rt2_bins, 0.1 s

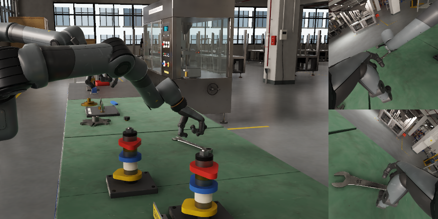R 779 -107 38, -1 0 -100, 90 -43 -1, 22, tips 17 19 107, 26 73 109, 6 43 75, -13 40 67. L 504 100 241, -12 -23 -96, -94 35 3, 39, tips 17 -8 116, 27 -84 117, 6 -43 75, -13 -40 66. Base. Camera -126 -1085 415, 60 77 -20, 79 -62 0

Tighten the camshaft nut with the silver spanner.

0 128 128 126 128 128 128 196 128 128 128 128 128 128 128 128 128 128 128 128 128 128 128 128 128 128 152 128 128 128 128 128 128 128 128 128 128 128 128 128 128 128
